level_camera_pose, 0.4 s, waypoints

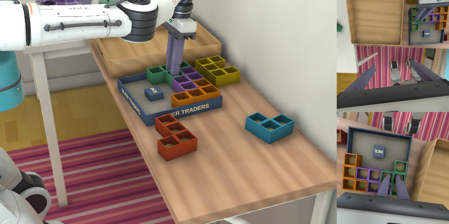R 8 590 1171, -11 99 -5, -42 0 91, 21. L -254 399 1234, 0 100 0, 49 0 -87, 128. Camera 637, 0 53 85, 100 1 0
R502647543489599495458500591021 L436600559500600500549500413128

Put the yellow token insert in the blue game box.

R507640545499600500458500591021 L437600559
